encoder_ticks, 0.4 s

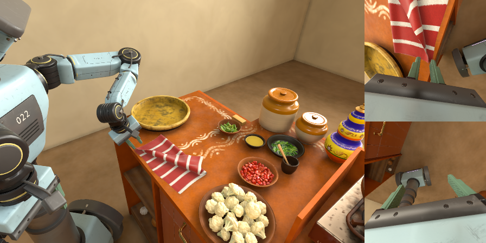R joints 105 63 -80 125 -71 105 -115, 330 -264 1051, 0 0 -100, 0 -100 0, 110. L joints 84 50 -106 137 58 -98 45, 325 242 834, 23 32 -92, -66 -63 -39, 25. Torso joints 226. Camera 631 -466 1486, -13 80 -59, 99 16 0
3246,2762,1133,3470,1246,3238,744,110,3000,2611,838,3609,2705,931,2560,25,226

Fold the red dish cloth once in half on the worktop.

3244,2763,1131,3472,1243,3235,744,110,3037,2620,955,3342,2947,1034,2459,29,228
